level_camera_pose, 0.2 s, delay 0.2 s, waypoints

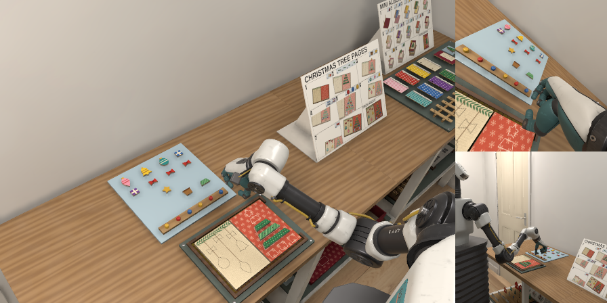R 110 941 776, 7 99 -8, -65 11 75, 13, tips 17 27 106, 18 66 108, 7 44 74, -10 40 66, -21 39 60. Base. Camera 1008, 6 71 70, 100 -9 0
R528735444507599492435511575013t500500500i500500500m500500500r500500500l500500500 B500500500

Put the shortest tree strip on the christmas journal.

R510736462506600493435509575014l499500499 B500500501
